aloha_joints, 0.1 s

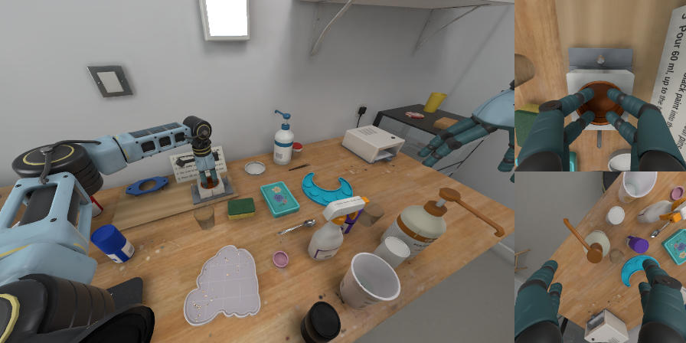R joints 122 31 -99 58 -71 110 118, 548 -244 311, 0 0 -100, 0 100 0, 112, tips 18 -66 131, 19 66 131, -19 66 131, -19 -66 131. L joints 99 63 -103 83 -85 85 64, 515 398 61, 0 0 -100, 70 71 0, 17, tips 18 17 131, 19 -16 131, -19 -16 131, -19 16 130. Torso joints 552. Base. Head 23 39. Camera 132 34 514, 71 30 -63, 39 -92 0
[1.722, 1.105, -1.800, 1.443, -1.491, 1.486, 1.119, 0.15, 0.018, 0.017, 0.131, 0.019, -0.016, 0.131, -0.019, -0.016, 0.131, -0.019, 0.016, 0.130, 2.126, 0.541, -1.734, 1.008, -1.232, 1.927, 2.060, 1.00, 0.018, -0.066, 0.131, 0.019, 0.066, 0.131, -0.019, 0.066, 0.131, -0.019, -0.066, 0.131, 0.552, 0.000, 0.000, 0.000, 0.400, 0.681]

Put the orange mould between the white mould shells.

[1.720, 1.104, -1.801, 1.441, -1.490, 1.484, 1.118, 0.24, 0.020, 0.018, 0.133, 0.019, -0.018, 0.133, -0.019, -0.019, 0.133, -0.019, 0.019, 0.132, 2.125, 0.539, -1.734, 1.005, -1.232, 1.928, 2.059, 1.00, 0.018, -0.066, 0.130, 0.019, 0.066, 0.131, -0.019, 0.066, 0.131, -0.019, -0.066, 0.131, 0.552, 0.000, 0.000, 0.000, 0.399, 0.681]
